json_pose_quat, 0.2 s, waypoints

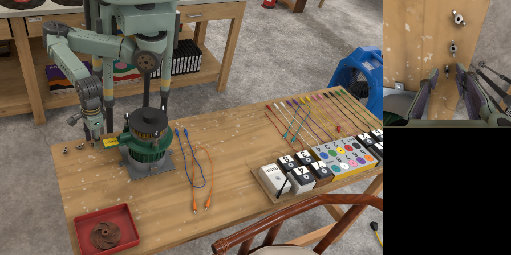R 436 -280 34, 0 0 -100, -98 -19 0, 38. Base. Camera 1357 -430 998, -62 38 -69, 41 90 13
{"arm": {"position": [0.436, -0.280, 0.034], "rotation": [0.001, -0.770, 0.638, 0.000], "gripper": 0.038}, "base": [0.000, 0.000, 0.000]}

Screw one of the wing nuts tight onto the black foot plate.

{"arm": {"position": [0.437, -0.279, 0.022], "rotation": [0.001, -0.770, 0.638, -0.001], "gripper": 0.009}}
